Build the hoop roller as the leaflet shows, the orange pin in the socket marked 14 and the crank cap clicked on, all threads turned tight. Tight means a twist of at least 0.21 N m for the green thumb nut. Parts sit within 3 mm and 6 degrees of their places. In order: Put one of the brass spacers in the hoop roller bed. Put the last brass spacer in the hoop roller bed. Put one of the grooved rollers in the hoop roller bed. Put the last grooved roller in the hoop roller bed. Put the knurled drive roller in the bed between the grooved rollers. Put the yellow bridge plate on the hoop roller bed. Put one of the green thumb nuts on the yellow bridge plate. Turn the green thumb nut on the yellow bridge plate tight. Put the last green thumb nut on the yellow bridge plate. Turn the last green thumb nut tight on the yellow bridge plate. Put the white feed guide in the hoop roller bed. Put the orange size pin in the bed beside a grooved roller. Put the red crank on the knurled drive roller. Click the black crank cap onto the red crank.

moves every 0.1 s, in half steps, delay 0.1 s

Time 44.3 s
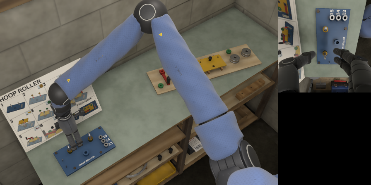C552 R423824444499600498554499416059t500459677i515538678m485542678e513683479

R594482561501496499500
R590494560501494499500
R580498550
R573500546503496497500
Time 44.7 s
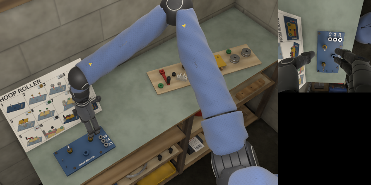C552 R441819457498600498557500418061t500458677i515541678m485541678e536686491

R569500544503496497500
R571500543e561494510
R566500541501496499500e550452487
R566498541501496499500e540424469
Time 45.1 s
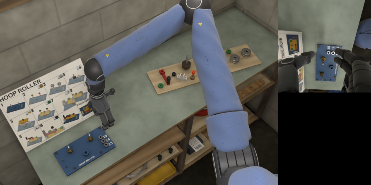C552 R455820466498600498559500420061t500458677i515541678m485541678e552690497

R576498548501496499500e540412458
R592498558501496499500e555426465
R600498564500494500500e574456481
R609500570500494500500e585472489
